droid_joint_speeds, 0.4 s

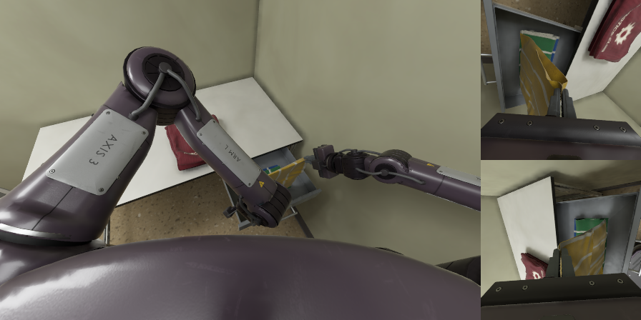R joints 80 85 -111 121 -21 -18 -4, 482 -280 1010, 59 26 -76, -70 -31 -65, 3. L joints 101 -16 -123 115 -79 -38 166, 378 -43 1010, 65 -5 -76, 66 52 54, 3. Torso joints 868. Base. Head 0 57. Camera 125 -4 1565, 54 0 -84, 0 -100 0

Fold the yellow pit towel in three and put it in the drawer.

[-0.02, -0.24, 0.03, -0.17, -0.06, -0.02, 0.13, 0.95, -0.02, 0.14, -0.09, -0.08, 0.20, -0.02, -0.29, 0.96, 0.000, 0.000, 0.000, 0.000, 0.00, 0.00]
